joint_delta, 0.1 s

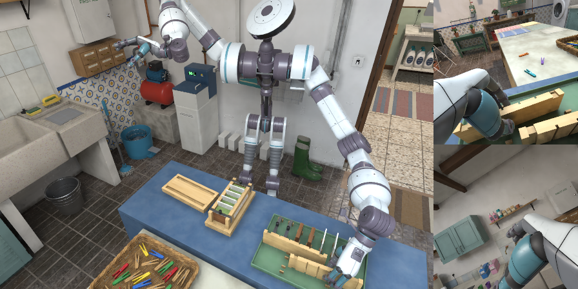R joints 24 137 -3 137 -130 107 -1, 473 -581 668, 68 -67 -30, -55 -73 39, 119, tips 21 -14 152, 30 130 154, 6 130 155. L joints 64 35 -28 56 68 -61 -7, 897 396 66, -5 -35 -94, -99 13 1, 27, tips 21 -34 153, 30 -81 155, 6 -81 154. Torso joints 528. Base. Camera 1494 212 1024, -76 -28 -58, -31 95 -5

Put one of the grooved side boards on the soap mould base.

L498500500500499502499501t500500500i500500500m500500500 B500500500
